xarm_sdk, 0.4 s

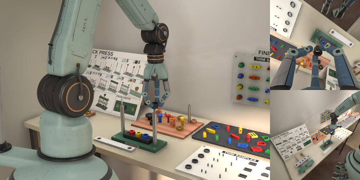R 332 -159 182, -5 -3 -100, 28 96 -4, 24, tips 0 -15 147, 19 11 148, -19 12 148. Base. Camera -826 -506 610, 89 33 -30, 34 -94 -3
arm.set_servo_cartesian([332.2, -159.4, 182.4, -177.5, -2.2, 163.7])
arm.set_gripper_position(144)
arm.move_thumb(0.0, -15.4, 146.6)
arm.move_index(19.4, 11.4, 148.1)
arm.move_middle(-18.8, 11.7, 147.6)
base.move(0.0, 0.0, 0.0)

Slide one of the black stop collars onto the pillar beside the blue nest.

arm.set_servo_cartesian([332.2, -159.4, 162.0, -177.5, -2.1, 163.7])
arm.set_gripper_position(54)
arm.move_thumb(0.0, -15.6, 146.6)
arm.move_index(11.6, 11.0, 145.8)
arm.move_middle(-11.0, 10.9, 145.2)
